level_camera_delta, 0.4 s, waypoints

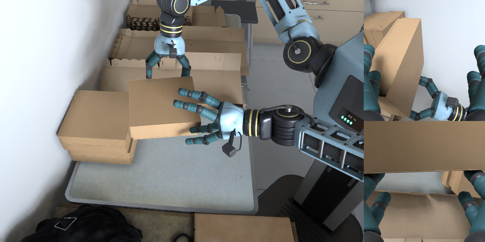R -41 572 689, -10 97 -21, -99 -12 -11, 91, tips 19 -54 131, 19 54 131, -19 53 131, -19 -53 131. L 16 513 472, -94 21 28, -21 -98 1, 112, tips 19 66 131, 19 -66 131, -19 -67 131, -19 66 131. Camera 842, 0 74 67, 100 -1 0

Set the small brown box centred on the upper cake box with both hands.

R400478498499482500501t502498500i500498501m500501500r500499500 L441474521500510531500t500500500m500510503r500500500
